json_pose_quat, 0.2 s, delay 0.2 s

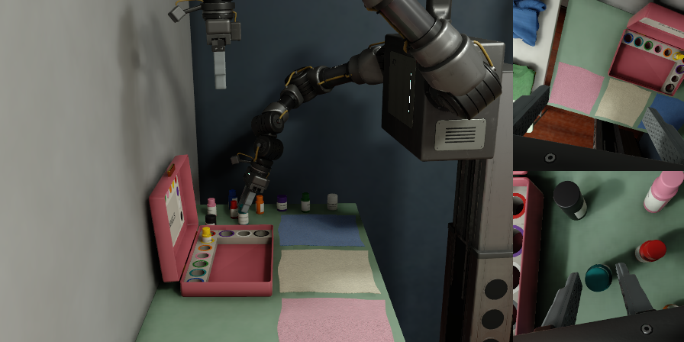R 537 -315 65, 42 7 -91, 16 -99 0, 41. L 587 236 557, 0 0 -100, 0 -100 0, 110. Camera 575 1427 723, -5 -95 -30, -100 6 -2
{"right": {"position": [0.537, -0.315, 0.065], "rotation": [0.019, -0.973, -0.080, -0.215], "gripper": 0.041}, "left": {"position": [0.587, 0.236, 0.557], "rotation": [0.000, -1.000, 0.000, 0.000], "gripper": 0.110}}

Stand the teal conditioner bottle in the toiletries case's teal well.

{"right": {"rotation": [0.020, -0.973, -0.084, -0.215], "gripper": 0.037}, "left": {"position": [0.587, 0.237, 0.557]}}
